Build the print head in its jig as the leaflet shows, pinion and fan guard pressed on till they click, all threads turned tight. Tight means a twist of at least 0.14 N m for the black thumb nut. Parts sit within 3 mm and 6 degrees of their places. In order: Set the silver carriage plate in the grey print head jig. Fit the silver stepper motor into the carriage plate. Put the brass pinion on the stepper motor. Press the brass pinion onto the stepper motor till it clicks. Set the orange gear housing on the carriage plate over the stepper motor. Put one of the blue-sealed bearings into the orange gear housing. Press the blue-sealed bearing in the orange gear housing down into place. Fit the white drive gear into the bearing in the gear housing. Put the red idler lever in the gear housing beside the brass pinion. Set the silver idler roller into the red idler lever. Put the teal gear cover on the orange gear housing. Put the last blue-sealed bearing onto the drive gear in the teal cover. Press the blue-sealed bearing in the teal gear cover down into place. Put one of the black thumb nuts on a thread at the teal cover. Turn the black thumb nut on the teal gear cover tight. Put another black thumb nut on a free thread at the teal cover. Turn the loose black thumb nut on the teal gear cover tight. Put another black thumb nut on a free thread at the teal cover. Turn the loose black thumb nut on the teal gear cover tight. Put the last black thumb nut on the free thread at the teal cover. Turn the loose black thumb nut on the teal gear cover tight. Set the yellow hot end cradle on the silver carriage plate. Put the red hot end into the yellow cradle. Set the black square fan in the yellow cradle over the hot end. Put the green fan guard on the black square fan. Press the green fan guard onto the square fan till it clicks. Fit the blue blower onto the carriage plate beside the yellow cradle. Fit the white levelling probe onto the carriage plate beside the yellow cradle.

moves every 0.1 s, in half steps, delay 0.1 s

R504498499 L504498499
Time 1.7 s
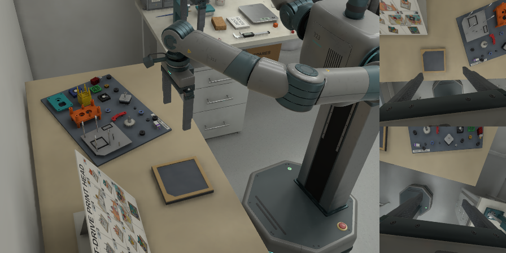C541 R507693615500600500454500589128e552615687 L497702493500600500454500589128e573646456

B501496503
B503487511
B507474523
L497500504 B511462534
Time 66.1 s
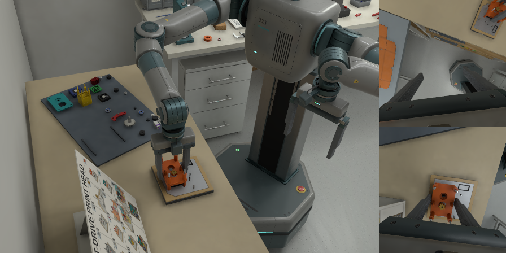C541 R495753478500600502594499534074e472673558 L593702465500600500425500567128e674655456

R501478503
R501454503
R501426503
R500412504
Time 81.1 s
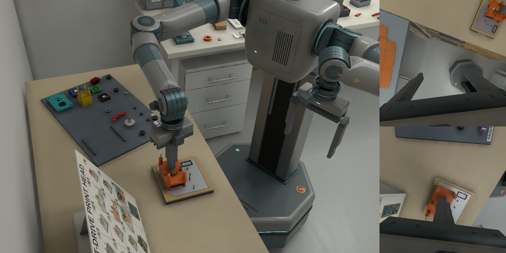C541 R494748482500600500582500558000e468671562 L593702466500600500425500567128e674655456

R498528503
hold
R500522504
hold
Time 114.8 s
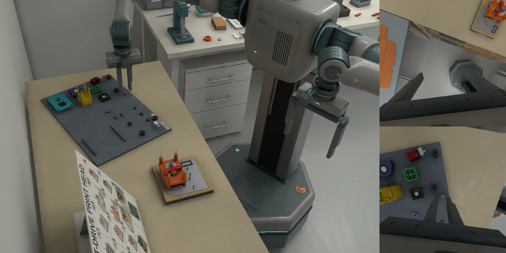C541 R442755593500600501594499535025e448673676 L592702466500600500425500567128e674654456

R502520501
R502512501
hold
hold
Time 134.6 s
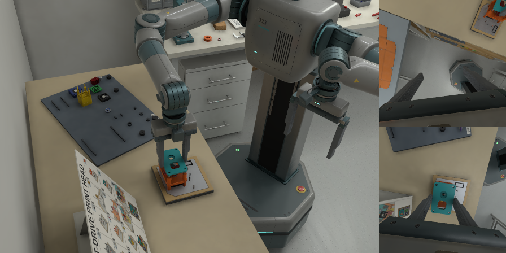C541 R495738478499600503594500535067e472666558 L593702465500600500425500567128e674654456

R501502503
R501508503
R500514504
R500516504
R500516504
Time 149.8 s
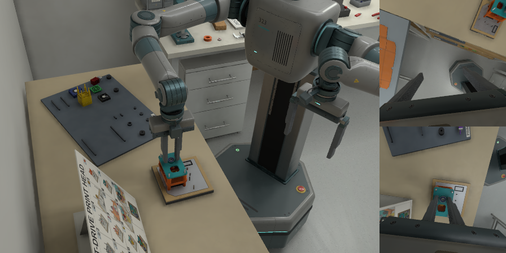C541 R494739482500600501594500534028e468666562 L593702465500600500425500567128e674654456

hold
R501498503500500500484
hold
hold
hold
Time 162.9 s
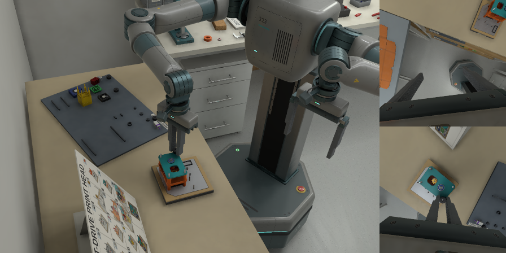C541 R497739491499600499429500570019e463667569 L593702465500600500425500567128e674654456

R498502503500642500500
R498502503500642500500
R500502504500644500500
R500502504500644500500
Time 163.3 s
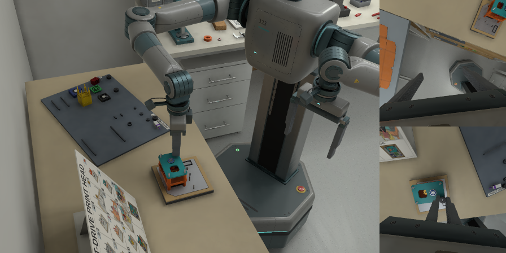C541 R497739491499600500504500600019e463665568 L593702465500600500425500567128e674655456

R500502504500642500500
R500502504500642500500
R500502504500642500500
R500502504500642500500
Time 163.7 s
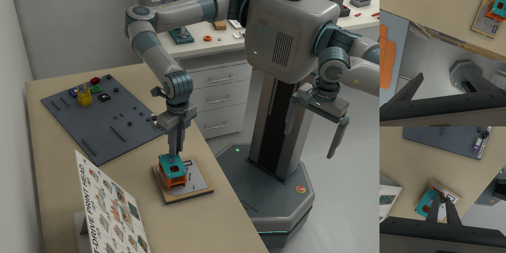C541 R497739491500600501577500564019e463665568 L593702465500600500425500567128e674655456

R500502504500642500500
R500502504500642500500
R500502504500644500500e502492497
R500502504500644500500
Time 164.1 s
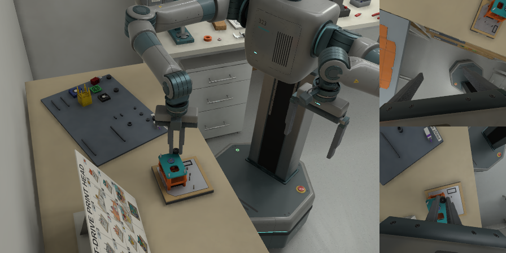C541 R497739491500600501599500486019e463664568 L593702465500600500425500567128e674655456

R500502504500644500500
R500502504500642500500
R500502504500642500500
R500502504500642500500
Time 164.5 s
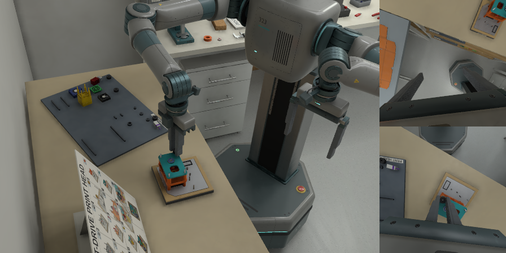C541 R497739491501600500556500417019e463662568 L593702465500600500425500567128e674654456

R500502504500642500500e504486498
R500502504500642500500
R501502503500638500500
R501502503500604500500
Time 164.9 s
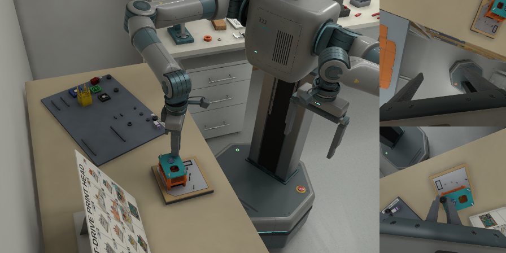C541 R497739491501600500476500403019e463660569 L593702465500600500425500567128e674654456

R501502503500560500500
hold
hold
hold
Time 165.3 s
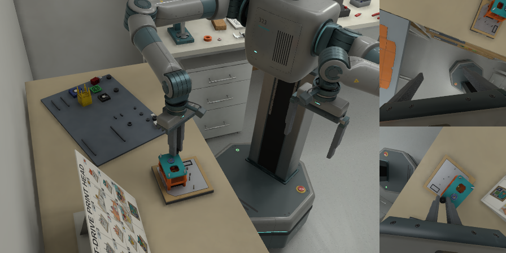C541 R497739491501600499435500424019e463658569 L593702465500600500425500567128e674654456

R501502503500452500510
R501500503500404500508
R501500503500366500500
R501496503499356502500
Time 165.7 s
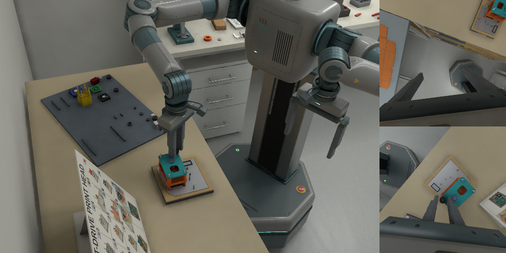C541 R497740491501600500452500412027e463659569 L593702465500600500425500567128e674654456

R500496504499354502500
R500496504499354502500
R501496503500354500500
R501498503500354500500
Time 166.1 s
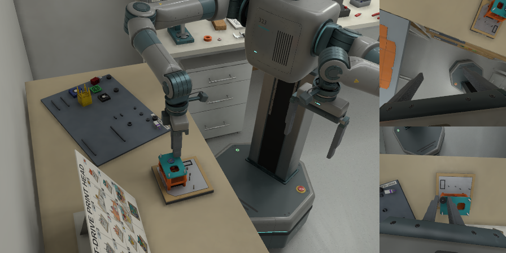C541 R497740491501600500535500406027e463662569 L593702465500600500425500567128e674654456

R501498503500354500500
R501498503500354500500
R500498504500354500500e502506497
R499498502500354500500
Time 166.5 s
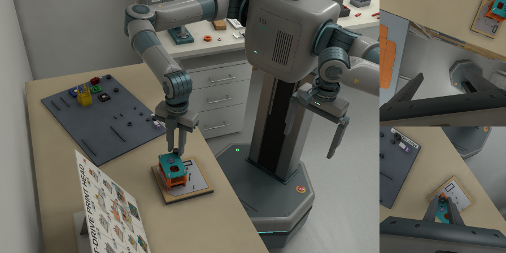C541 R497740491500600501594500465027e463664568 L593702465500600500425500567128e674654456

R499498502500356500500
R501498503500356500500
R501498503500356500500
R501498503500354500500
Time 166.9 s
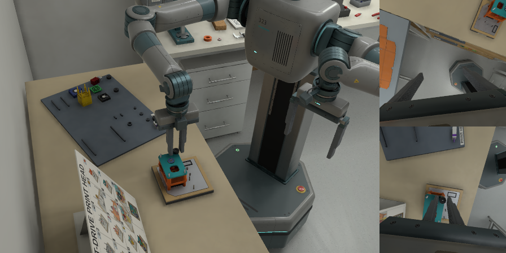C541 R497740491500600501588500547027e463664568 L593702465500600500425500567128e674654456

R499498502500354500500
R500498504500354500500
R500498504500354500500
R501498503500354500500e501504498
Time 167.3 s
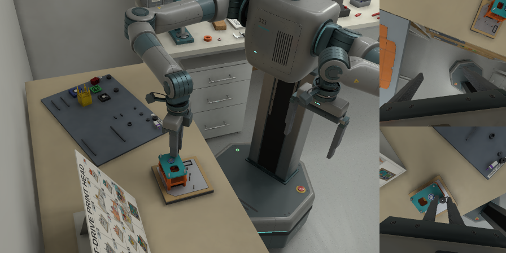C541 R497739491499600500523500597027e463666568 L593702465500600500425500567128e674654456

R499498502500354500500
R499498502500354500500
R501500503500354500500
R501498503500356500500
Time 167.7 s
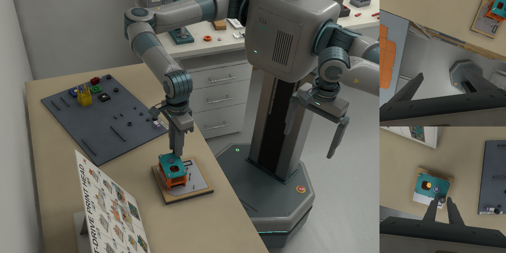C541 R497739491500600500441500581027e462667569 L593702465500600500425500567128e674654456

R501498503500356500500
R501498503500362500500
R501498503500402500500
R501498503500448500500
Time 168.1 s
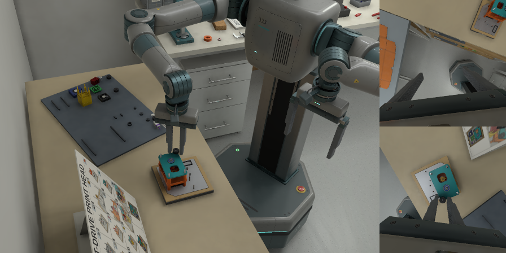C541 R497739491500600500400500510027e462668569 L593702465500600500425500567128e674654456

hold
hold
hold
R499498502499548502488
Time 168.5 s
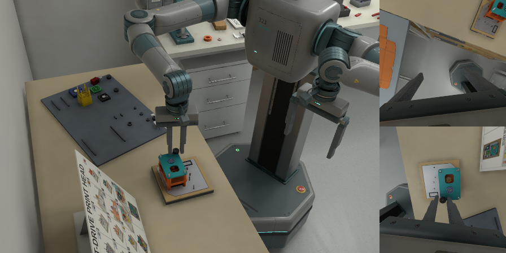C541 R497739491500600500401500487027e462668569 L593702465500600500425500567128e674654456

R499498502499594502500e504492498
R501498503500632500500 Le494502499
R501498503500642500500
R498498503500646500494
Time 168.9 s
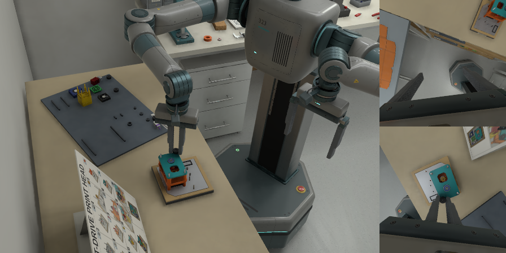C541 R497739491500600500404500528020e463667569 L593702466500600500425500567128e674655456

R500500504500646500500
R500498504500646500500
R500498504500646500500
R500498504500646500500
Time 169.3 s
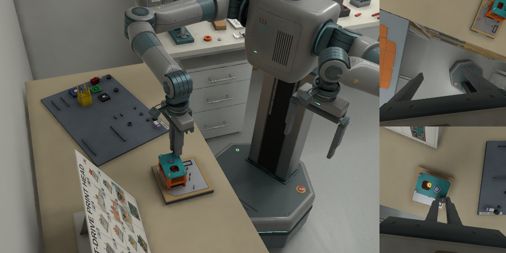C541 R497740491500600500458500591020e463666568 L593702465500600500425500567128e674654456

R500498504500646500500
R500498504500646500500
R500498504500646500500
R500498504500646500500
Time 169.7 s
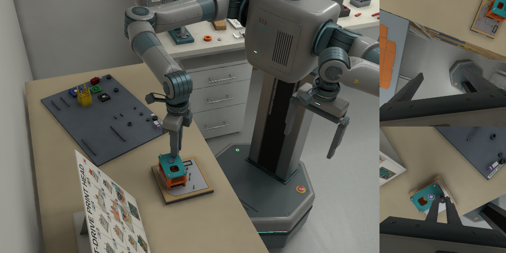C541 R497740491500600500541500591020e463665568 L593702465500600500425500567128e674654456

R500498504500646500500
R500498504500646500500
R500498504500646500500
R500498504500646500500
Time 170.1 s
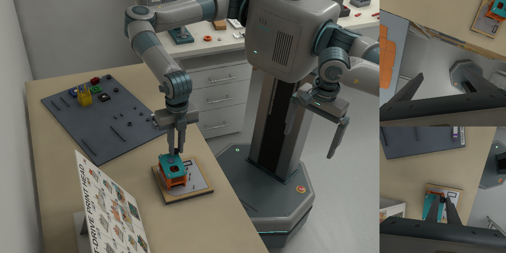C541 R497740490500600500596500529020e463664568 L593702465500600500425500567128e674654456

R500498504500646500500
R500498504500646500500e504486498
R500498504500646500500
R500498504500646500500
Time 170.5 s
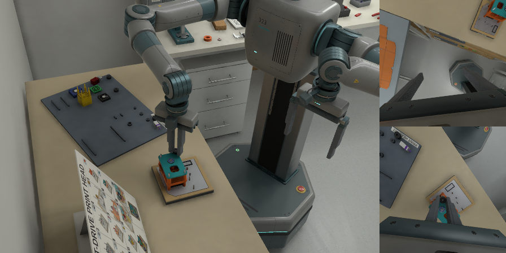C541 R497740491501600500584500446020e463663568 L593702465500600500425500567128e674654456

R500498504500646500500
R500498504500646500500
R501498503500646500500
R501498503500646500500
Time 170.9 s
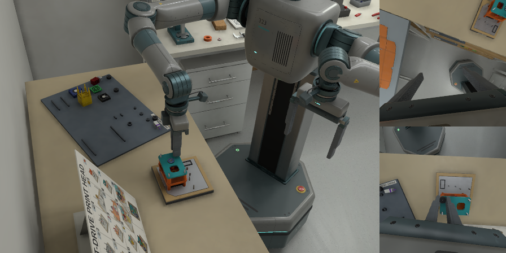C541 R497740491501600500515500401020e463661569 L593702465500600500425500567128e674655456

R501498503500638500500
R501498503500598500500
R501498503500552500500
hold
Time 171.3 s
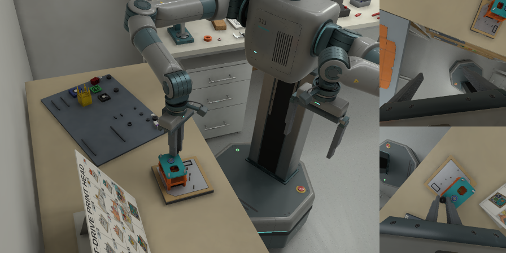C541 R497740491500600500440500420020e464659568 L593702465500600500425500567128e674655456

hold
hold
R501498503500452500510
R501498503500406500508
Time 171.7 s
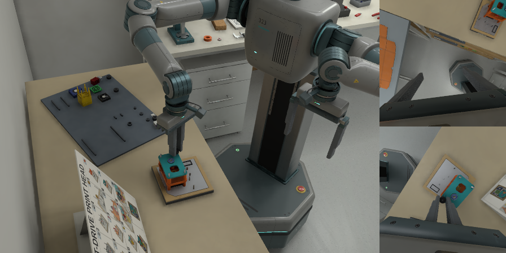C541 R497740491500600500434500425020e464659568 L593702465500600500425500567128e674655456

R500498504500368500500
R500500504500358500500
R500500504500354500500
R501498503500354500500
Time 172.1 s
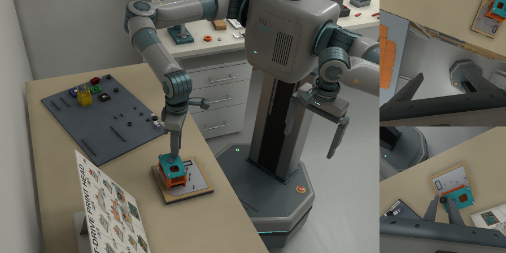C541 R497740491500600500491500400028e463661568 L593702465500600500425500567128e674655456

R499498502500354500500e501506498
R499498502500354500500
R501498503500354500500
R501498503500354500500
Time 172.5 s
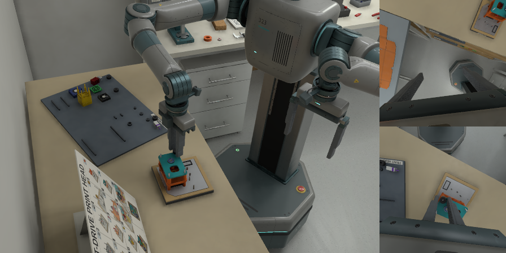C541 R497740491500600501570500428028e463662568 L593702465500600500425500567128e674654456

R501498503500354500500
R501498503500354500500
R500498504500354500500
R498498503500354500500
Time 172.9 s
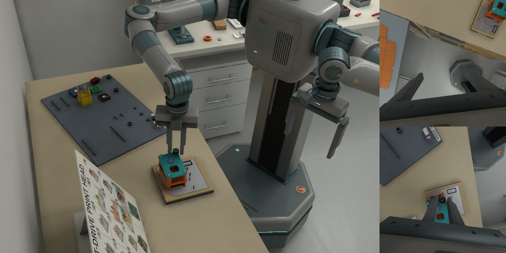C541 R497740491500600501600500506028e463664568 L593702465500600500425500567128e674654456

R499498502500354500500
R501498503500354500500
R501498503500356500500
R501498503500356500500
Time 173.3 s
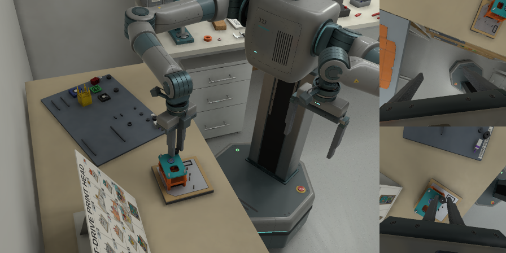C541 R497740491499600500561500579028e463666568 L593702465500600500425500567128e674654456

R501498503500354500500e502502497
R501498503500354500500
R499498502500354500500
R499498502500354500500
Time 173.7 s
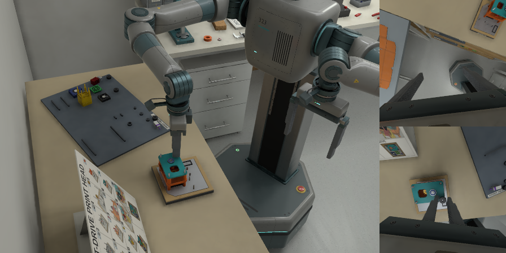C541 R497740491499600500480500598028e463666569 L593702465500600500425500567128e674654456

R499498502502354501500
R500498504502354501500
R501498503500354500500
R501498503500362500500
